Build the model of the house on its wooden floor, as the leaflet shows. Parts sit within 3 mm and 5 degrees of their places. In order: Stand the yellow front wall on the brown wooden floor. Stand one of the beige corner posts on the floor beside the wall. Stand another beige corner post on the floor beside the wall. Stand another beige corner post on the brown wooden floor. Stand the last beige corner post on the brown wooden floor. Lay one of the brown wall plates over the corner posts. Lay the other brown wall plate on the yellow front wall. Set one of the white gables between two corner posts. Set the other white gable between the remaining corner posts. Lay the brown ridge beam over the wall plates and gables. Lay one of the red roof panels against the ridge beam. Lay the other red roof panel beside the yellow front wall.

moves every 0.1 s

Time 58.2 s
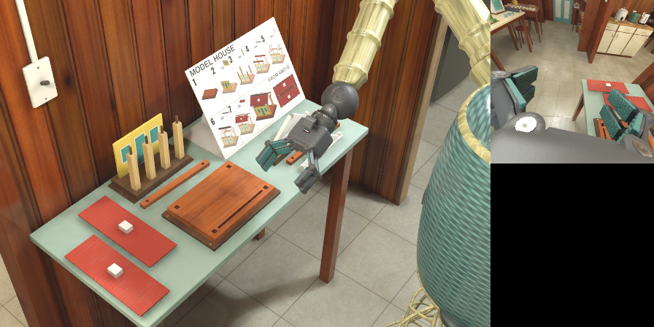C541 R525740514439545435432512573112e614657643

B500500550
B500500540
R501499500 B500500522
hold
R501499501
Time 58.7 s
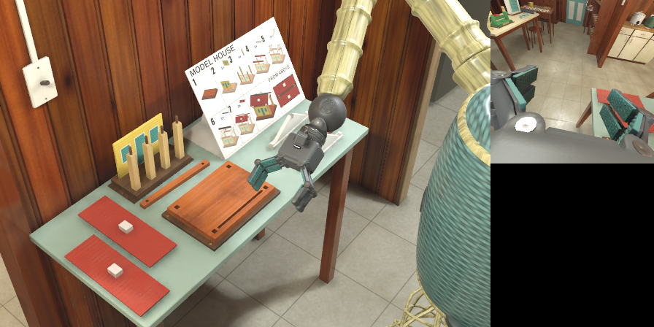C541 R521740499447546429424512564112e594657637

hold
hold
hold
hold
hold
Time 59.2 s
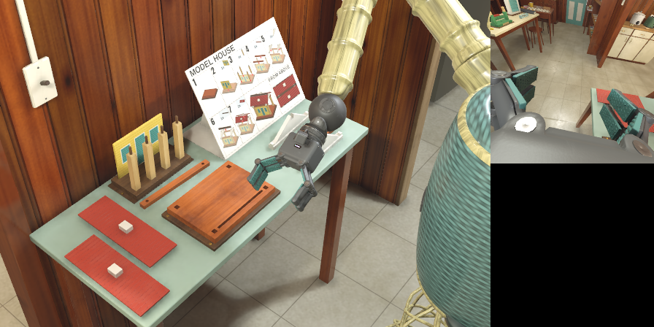C541 R521740499447546429424512564112e594657637

R499500500
R494499500500502501500
R486497500500504502500e494508500
R477496500500506503500e490514502
R470495503501509504500e487519502
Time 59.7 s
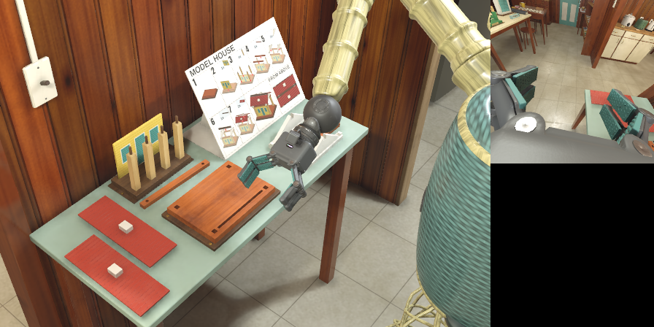C541 R515739499442544432428510568112e592660637

R467496505502511504500e485523502
R465498508503513502500e484527502
R465500511504513501500e484531502
R467503512505513499500e484530502
R472507513506512497500e484531500
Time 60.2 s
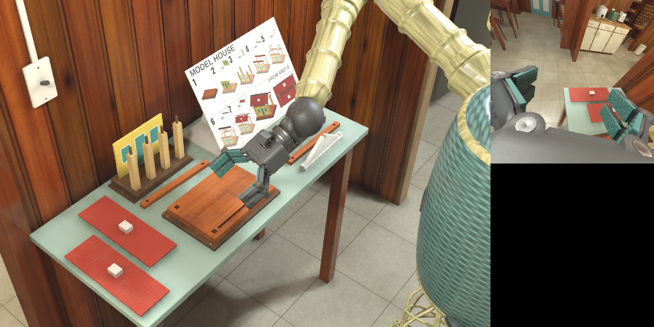C541 R495739504426547452447503585112e583674638

R478509512507510496500e486530500
R483509512506508496500e489526500
R489508510505506496500e492520500
R493506506504504496500e494515500
R497503503502503497500e496509499
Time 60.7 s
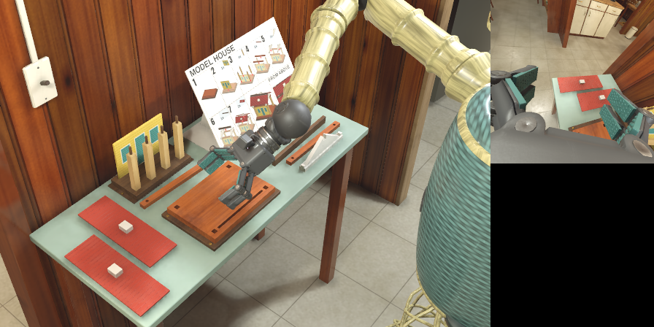C541 R488743509425556465456498590112e578686638

R499501501
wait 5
R500499499
hold
hold
hold
R495505509502499497500
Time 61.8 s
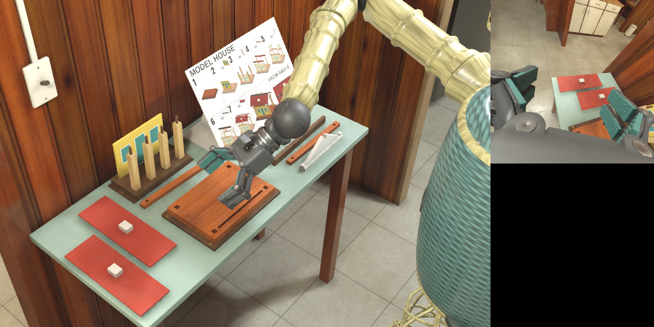C541 R487743509425557466458498591112e577687637

R488511519505499494500
R482516529508499490500
R479520537510498487500
R477521540510498486500e501476493
R476521541510498486497
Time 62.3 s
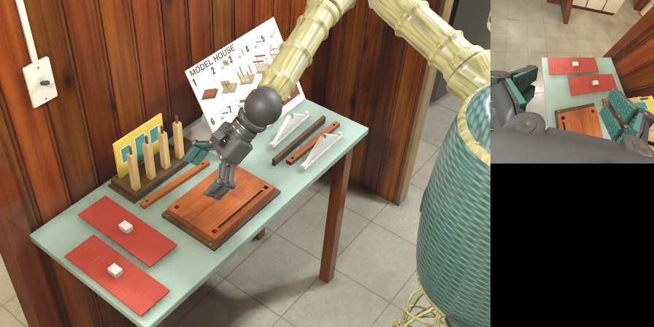C541 R477752526438574474454493589112e579675635

R476520543510498486500
R476517543509497487492
R478514543508496489500
R478511545507496490489e494509499
R478507547506495491500e496513502
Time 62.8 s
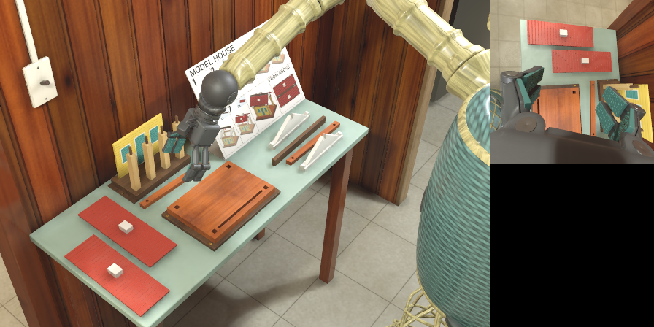C541 R463761550458589484447490584092e576674632

R478504547504494493483
R479499547503493495500
R480496547501492497477
R481492547499491498500
R482490548499491499474
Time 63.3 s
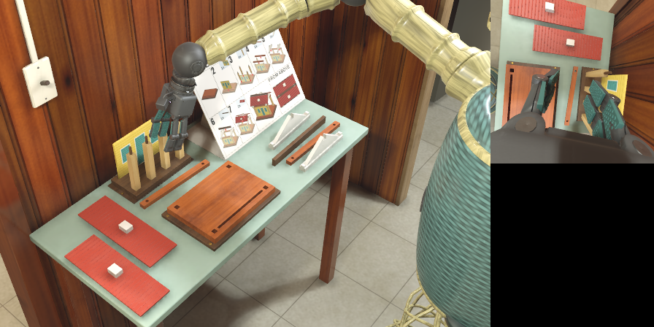C541 R452761573469593483436493576057e577682636

R482488548498491500500
R481490546498491500480
R478495545498492500500
R475503542499494499497
R473514536500496500500
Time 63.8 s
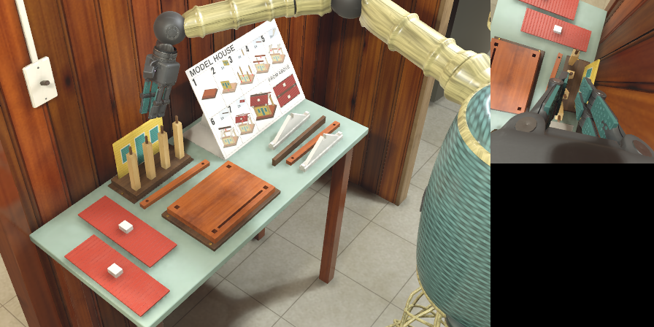C541 R439757602475593473423497564024e573692635

R472522528
R479527518
R487527510
R494521504
R498514500
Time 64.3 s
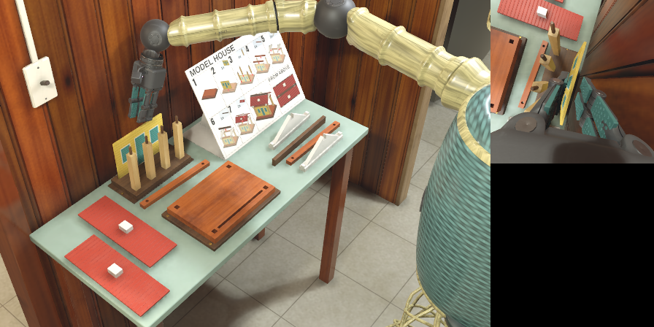C541 R429769611475593473422497563024e564702629

R500507499500500500500
hold
hold
hold
hold
R496509495
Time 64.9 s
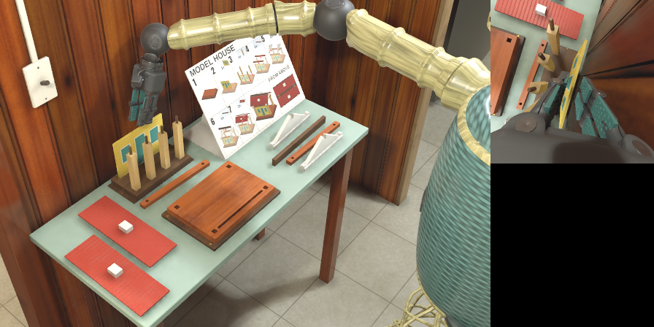C541 R429771611475593473422497563024e564703629

R492520491500501500500
R492527491
R494526494500501501500
R498521496
R500514499
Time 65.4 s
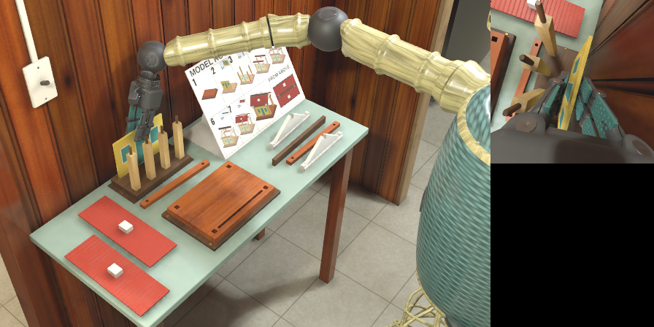C541 R426784608474593473423497564024e560710625

R500507500
hold
hold
R501499499501500500476
hold
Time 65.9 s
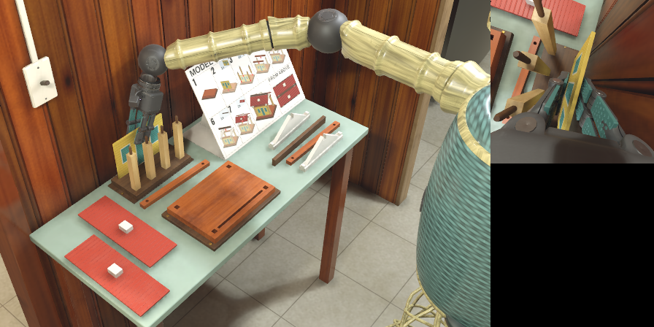C541 R426786608474593473423497564024e560711625

R500500500500500500500
hold
hold
hold
R500491499
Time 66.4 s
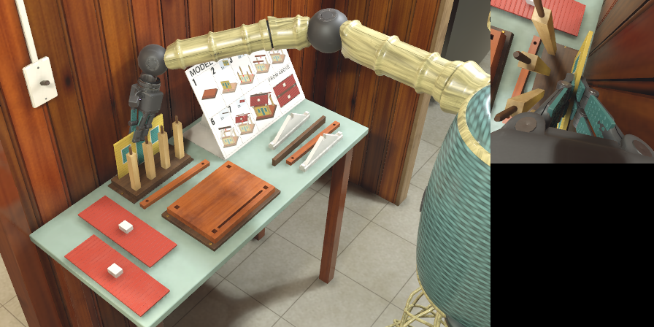C541 R426785608474593473423496564005e560711625

R501480499
R502469498
R503462496501500501500
R505454494501500502500
R508448492501499502500
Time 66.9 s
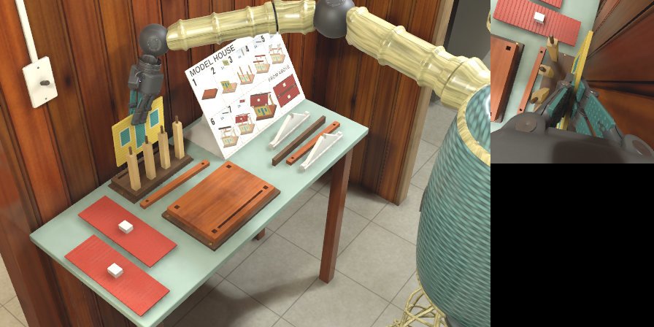C541 R428766606472592475423494564005e564701628

R511446491502499503500
R513446489502500503500
R516449486502500502500
R520454484501500502500
R525467481
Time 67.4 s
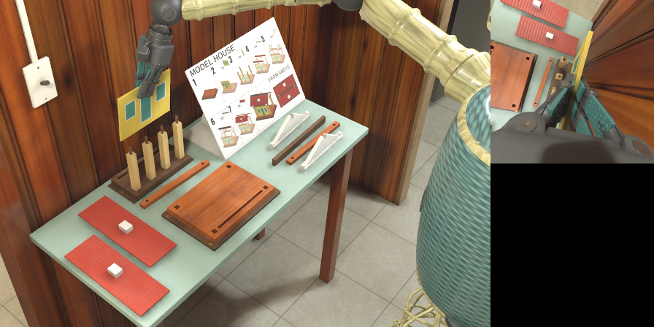C541 R438739599467592478424487563005e574684634

R531481478
R537497475499500499500
R542509471499500498500
R543517470498499497500
R543520470498499497500
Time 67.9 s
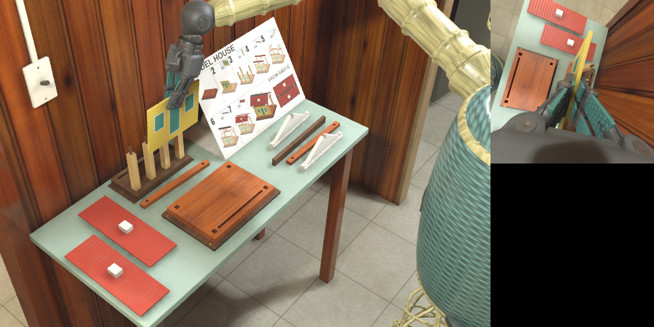C541 R459741585469592477423490563005e588678642

R542523471498500497500
R542524471498500497500
R541524472498499497500
R541525472498499497500
R540527472498500497500
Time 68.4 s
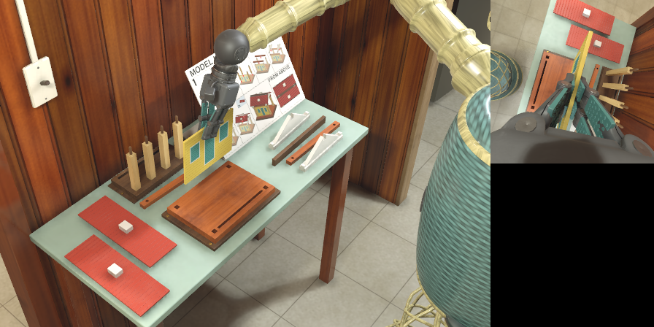C541 R482754570472592474423495563005e598679648

R540528473498500497500
R537530475
R533531477499500498500
R525531483499500498500
R515529489499500498500
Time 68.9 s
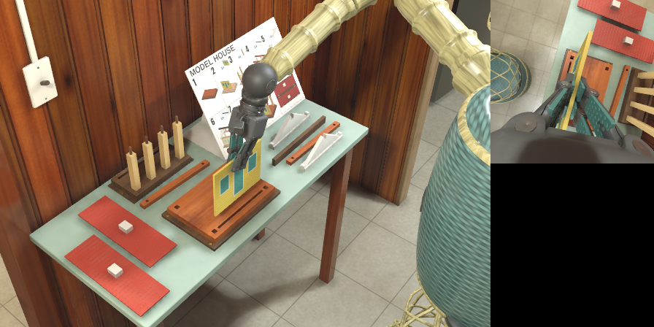C541 R499769559475593472423498564005e601683651

R507523495
R502514498
R501507499
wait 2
R500499500
hold
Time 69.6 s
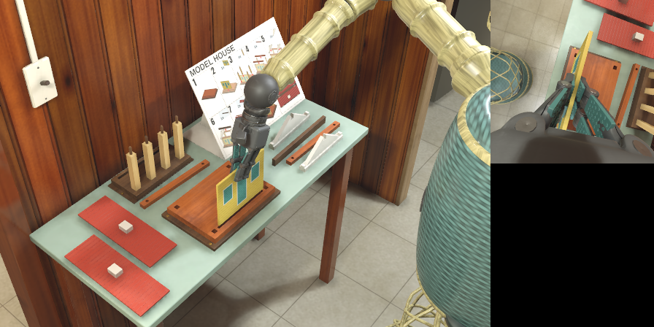C541 R501777558476593472423500564005e600685651

hold
R500501500
R500503500
R500504500500500501500
R500504500
R500504500
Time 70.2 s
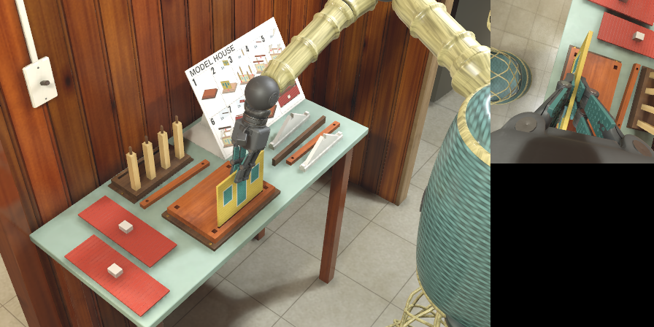C541 R501778558475593472423499564005e600686651

R500504499
R500504499
R500504499
R500504500
R500504500
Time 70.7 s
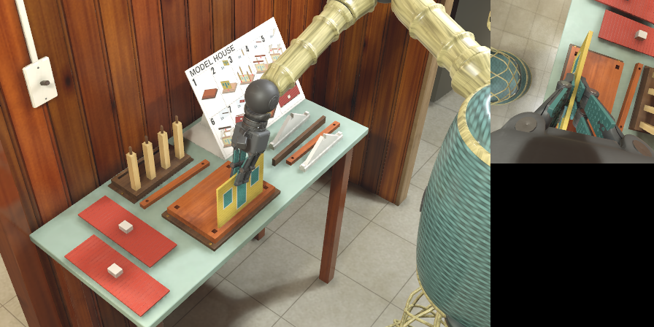C541 R501781558475593472423499564005e599687651

R500504500e500505501
R500504499e500504501
R500504500e499503500
R500503500e499502500
R500503499e499502500
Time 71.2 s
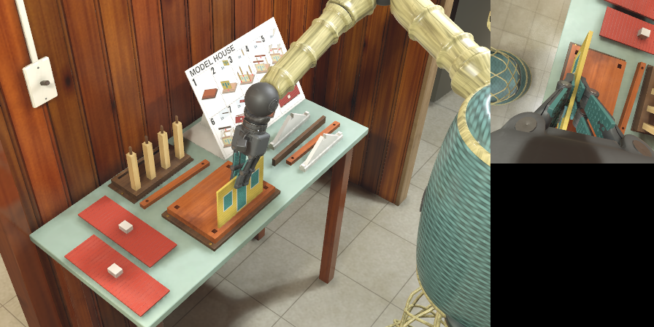C541 R501783558476593471423499564005e599689651

R500503499
hold
R500501500
hold
hold
R500500500
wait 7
R500500500500500500510
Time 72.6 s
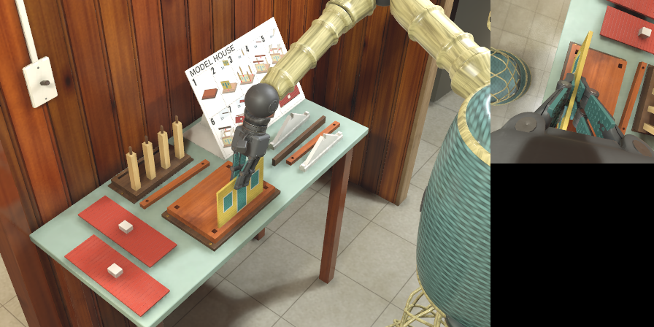C541 R501784558476593472423499564005e599690651

R500500500500500500505
hold
hold
hold
hold
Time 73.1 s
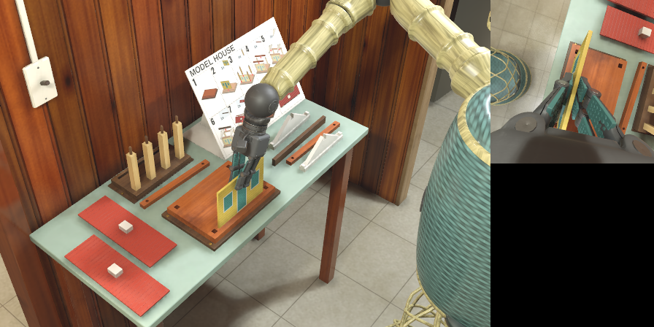C541 R501784558476593472423499564011e599690651

hold
hold
R500499499500500500511
hold
hold
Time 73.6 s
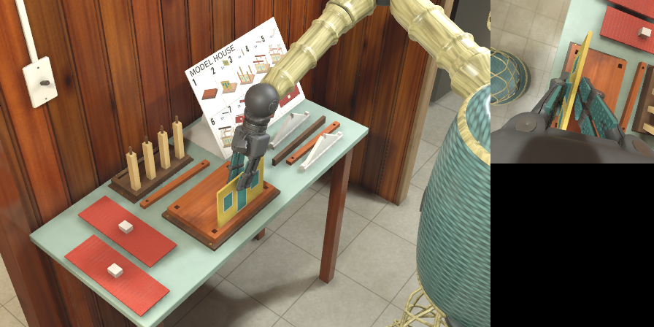C541 R501784558476593471423499564020e599690651

hold
hold
hold
R500489499
R500476499
R498468501
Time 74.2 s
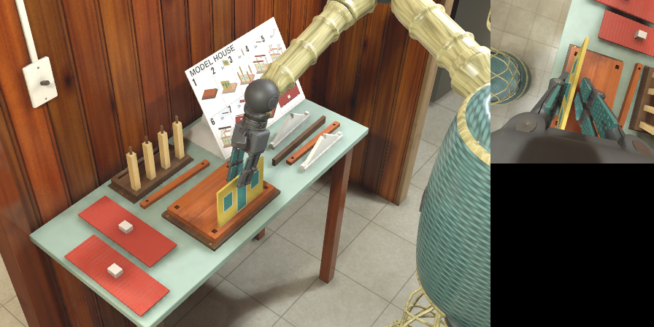C541 R501781558475593471423499564022e600687651

R495467505500500500503
R486470517
R478476528500499499505
R471484536
R467489539
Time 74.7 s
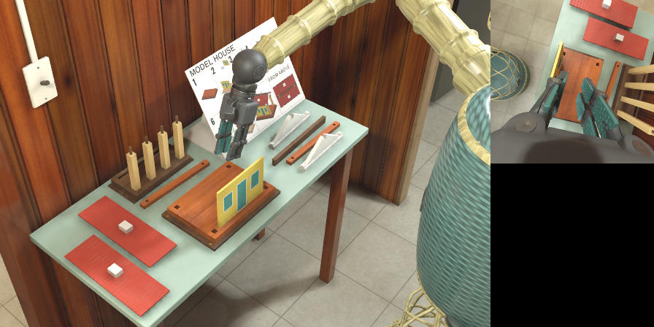C541 R492764569476593471423500563027e602683651

R466492541
R467495541501500500505e493509499
R467497541
R466497542
R465498542501500501503
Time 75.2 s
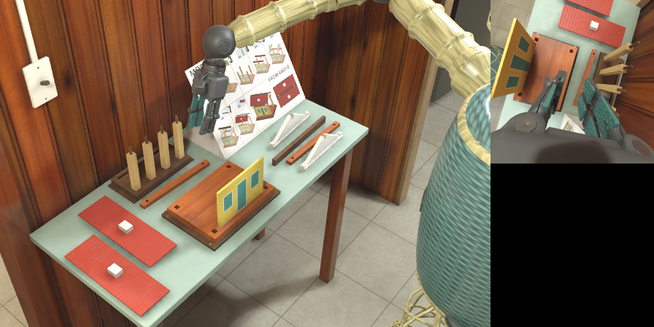C541 R473761592477593471422500563032e597687650

R466500541501500501504
R468504540501501500500
R470509537
R476515528
R484520518
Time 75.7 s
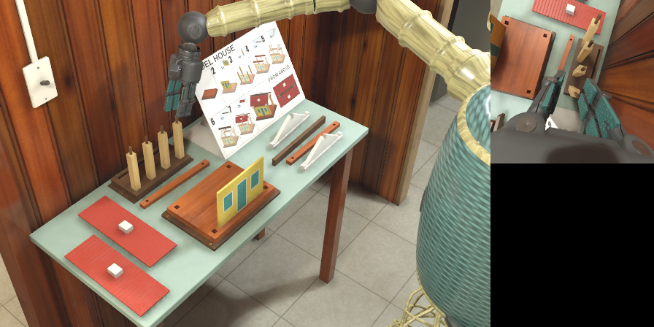C541 R455765612477593472422500563036e587693645

R493518509
R498514502
R500507499
hold
hold
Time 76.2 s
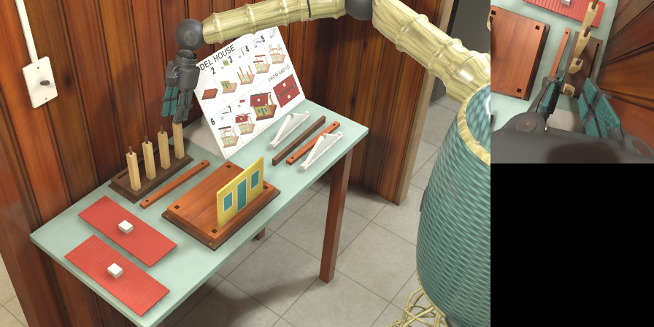C541 R453771615477593472423499563036e585697645

hold
hold
R500512499
R500524499
R500531500
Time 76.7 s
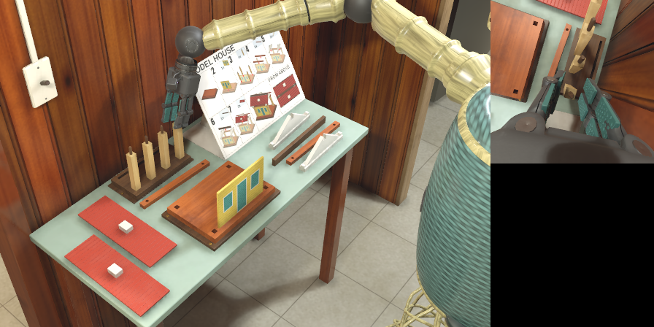C541 R453778615477593472423499563036e585699645

R500529500
R501523499
R501515499
R500506500
R500502500
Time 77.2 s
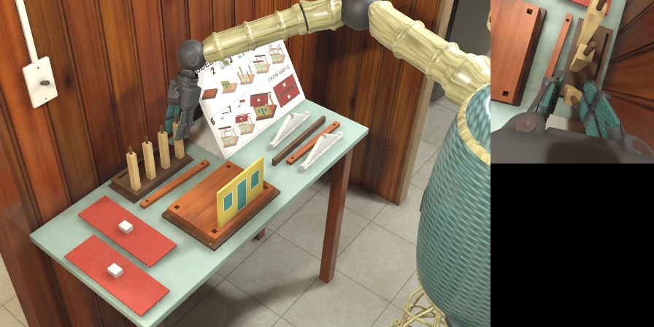C541 R453787615476593472423499563036e583704644

hold
R500499499500500500464
R500499499
hold
hold
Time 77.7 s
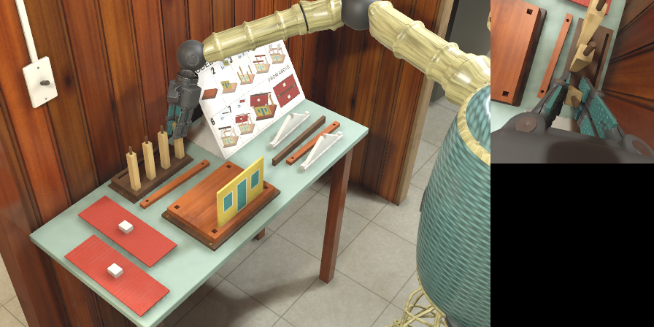C541 R453787615476593472423499563019e583704644

hold
hold
R500490499
R502481498
R509474494
R519472489
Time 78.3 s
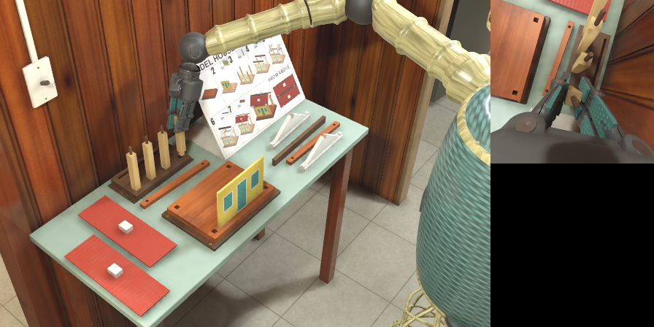C541 R455780614476593472423499563019e586700645

R531475483
R540480477
R545485474
R546489473
R547491473
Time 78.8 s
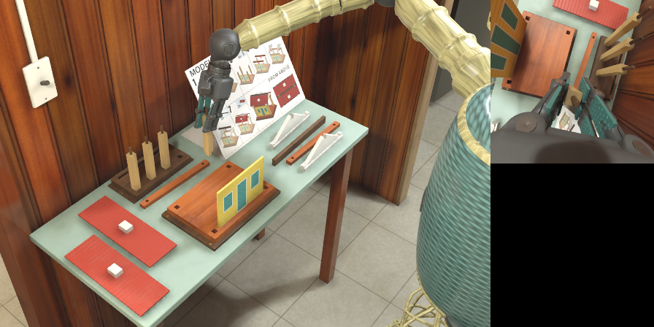C541 R477770602476593473423498564019e603691653

R546491473
R547493473
R547495473
R547496473e530498508
R546499473e527502507
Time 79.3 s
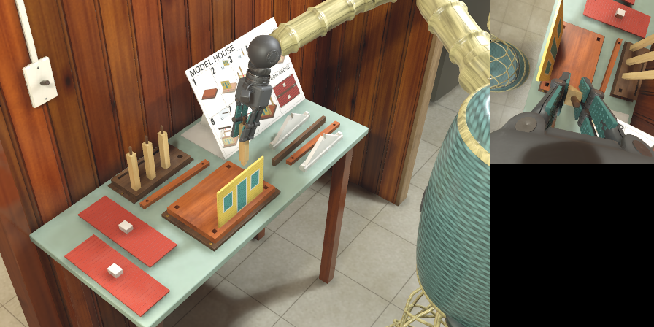C541 R506767586476593473423499564019e621688659

R541505476
R533512481
R521520487
R510524493
R504521497
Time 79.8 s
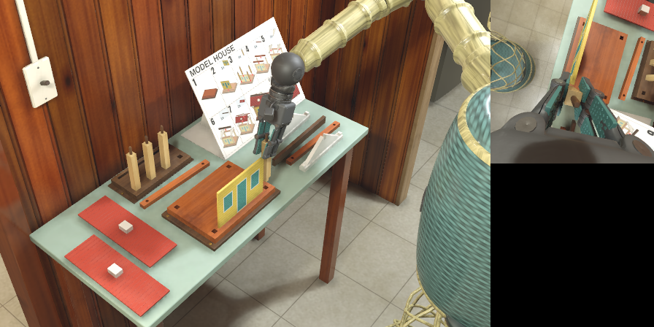C541 R518776579477593472423500563019e628690661

R501514499
R500507500
hold
hold
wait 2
R500501499
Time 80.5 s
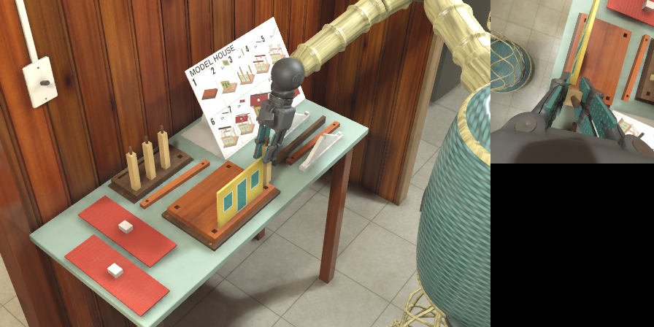C541 R518779579477593472423500563019e627692661

R500503498
R500504498
R500504499
R500504500
R500504500
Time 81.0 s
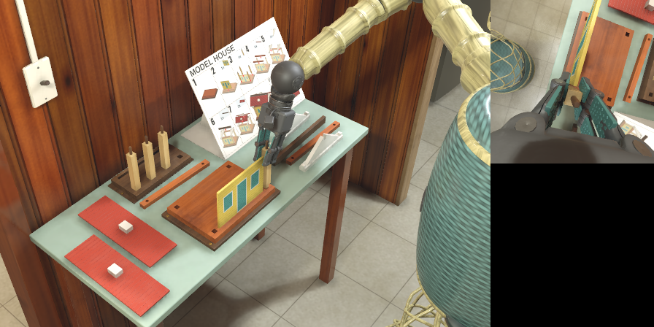C541 R518781579477593472423500563019e627692661

R500504500
R500504499501501501500
R500504499
R500504500500500500500
R500504500
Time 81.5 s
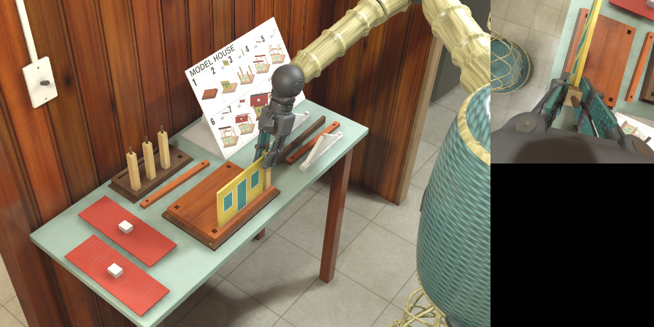C541 R519783579476593473423499564019e626693661

R500505499
R500504499
R500503500
R500502500
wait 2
R500500500
hold
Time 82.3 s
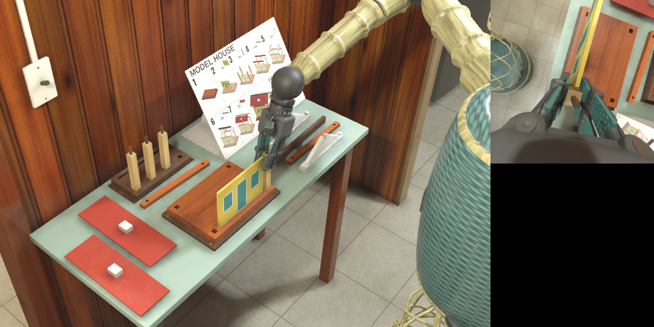C541 R518785579476593472423499564019e626694661

hold
hold
R500500499500500500517
hold
hold
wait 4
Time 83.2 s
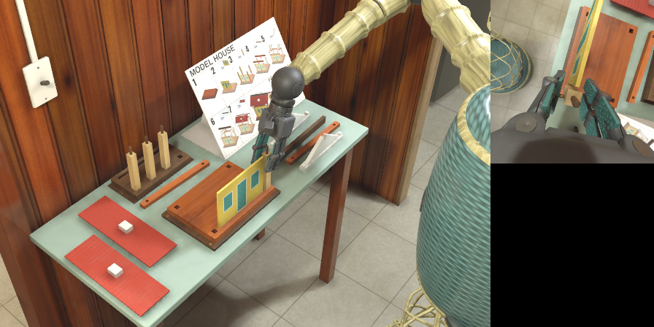C541 R518785579476593472423499564036e626694661

hold
hold
hold
R500489500
R500477499
R500466499
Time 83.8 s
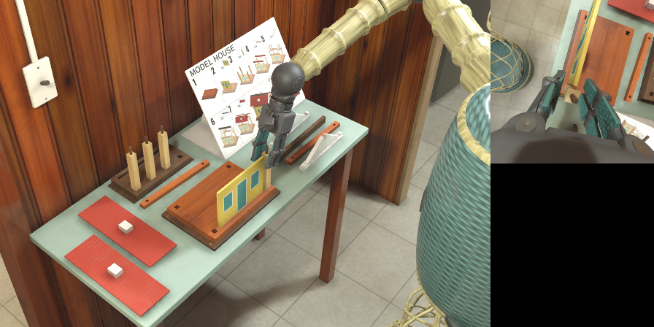C541 R518782579476593472423499564036e627692661

R499461499
R496462499
R491467499
R478474500
R465481500
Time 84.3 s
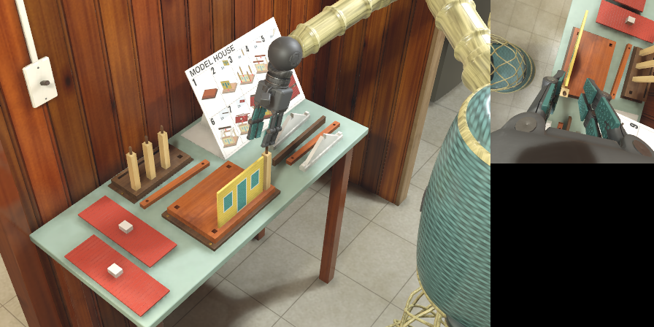C541 R514762579476593472423499564036e626684660

R455489500e464495490
R450494501e459499488
R448497501
R448499501
R448500501
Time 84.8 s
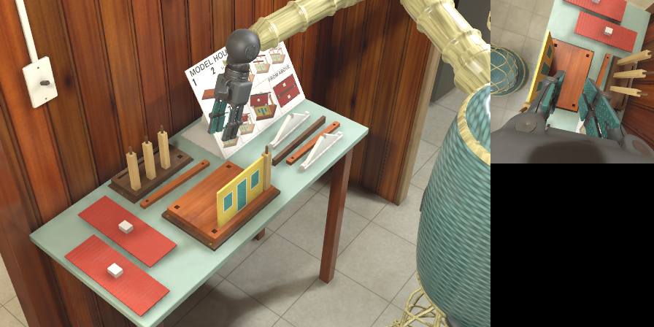C541 R487758579477593472423500564036e604682652

R448500500
R447501501500500501500
R448502501
R448503501
R448503501
